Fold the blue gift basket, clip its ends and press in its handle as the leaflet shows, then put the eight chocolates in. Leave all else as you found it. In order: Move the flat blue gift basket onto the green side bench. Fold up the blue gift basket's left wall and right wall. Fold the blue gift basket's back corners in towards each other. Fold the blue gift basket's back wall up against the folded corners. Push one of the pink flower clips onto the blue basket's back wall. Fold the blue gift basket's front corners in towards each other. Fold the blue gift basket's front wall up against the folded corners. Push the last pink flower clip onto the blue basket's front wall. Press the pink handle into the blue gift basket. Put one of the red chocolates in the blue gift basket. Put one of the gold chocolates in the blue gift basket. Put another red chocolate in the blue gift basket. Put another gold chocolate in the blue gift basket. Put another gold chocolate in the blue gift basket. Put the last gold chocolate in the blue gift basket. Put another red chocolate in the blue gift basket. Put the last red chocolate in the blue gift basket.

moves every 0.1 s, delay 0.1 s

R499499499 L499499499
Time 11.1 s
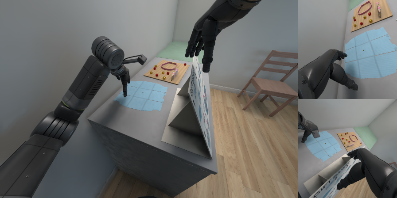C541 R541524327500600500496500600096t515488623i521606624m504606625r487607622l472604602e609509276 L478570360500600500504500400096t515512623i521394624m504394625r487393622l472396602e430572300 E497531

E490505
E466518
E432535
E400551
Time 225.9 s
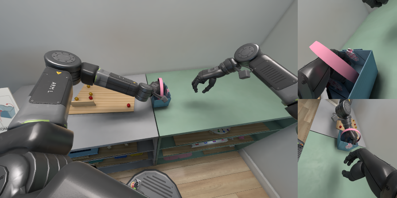C547 R574590353500600500407500537022t515528625i524565625m506565625r490540566l479539560e612556273 L524614373519593531449537422018t514471624i524438625m506438625r490457556l478458551e431543334 E522544

hold
Li500497500m500498500r500501502l500501501
Lm500498500r500502504l501502503
hold
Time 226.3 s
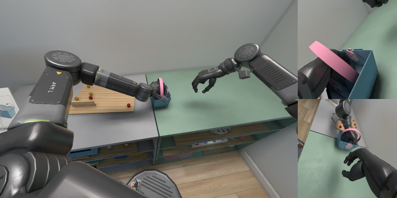C547 R574590353500600500407500537022t515528625i524565625m506565625r490540566l479539560e612556273 L524614373519593532449537422023t514473624i524435625m506435625r490457557l478458552e431543334 E522544

Lr500501504
Lr500500502l500500502
hold
hold
L499492498510500503500
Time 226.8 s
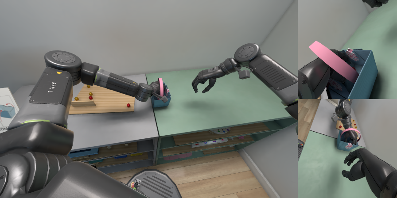C547 R574590353500600500407500537022t515528625i524565625m506565625r490540566l479539560e612556273 L524614373519593532449537422024t514473624i524434626m506434625r490459561l478460555e431543334 E522544

L497485497520499506500
L496484495524496504500
L495487495522492499500t501500500r500500502l500500502e511512504
L495489497517489492500r500501503
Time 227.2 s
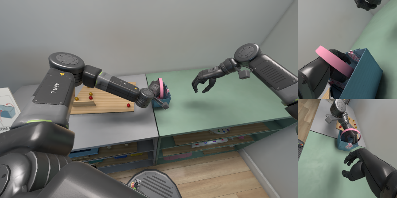C547 R574590353500600500407500537022t515528625i524565625m506565625r490540566l479539560e612556273 L523610373514585551449550430024t514473624i524434626m506434625r490459561l478460555e432545335 E522544

L495490499513488486500m501500500
L492491499510488482500r500501503l500500502
L491490498509488480500
L490486495508488480500
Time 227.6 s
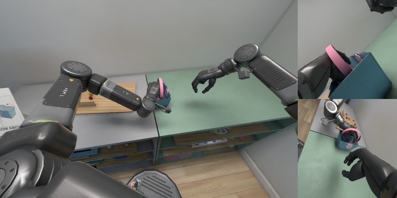C547 R574590353500600500407500537022t515528625i524565625m506565625r490540566l479539560e612556273 L520605373518569570474572436024t515473624i524434626m507434625r490460565l478460558e435553336 E522544

L491482492508488481500l501501501e506514500
L492476490508488482500e509511500
L493472490507489484500e509506501
L491472489504492490500e501498501
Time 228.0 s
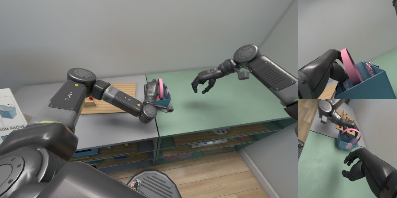C547 R574591353500600500407500537022t515528625i524565625m506565625r490540566l479539560e612556273 L517598371523555580505581442024t515473624i524434626m507434625r490460566l479461559e436560336 E522544

L485472491t500502500i500497500m500497500
L468479498497499503500t500503500
L451487504493499506500i500497500e445481482
L441495510490499507500e437481473
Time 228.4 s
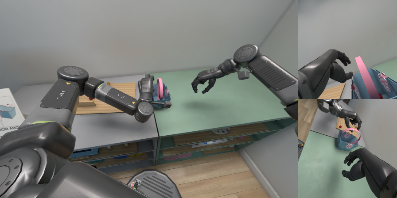C547 R574591353500600500407500537022t515528625i524565625m506565625r490540566l479539560e612556273 L507588370520555581511581442028t515475624i524432626m507431625r490460566l479461559e431557334 E522544

L440499513490499507500e438482467
L441502515490499507500
L442502517490499508500
L442504517489499508500
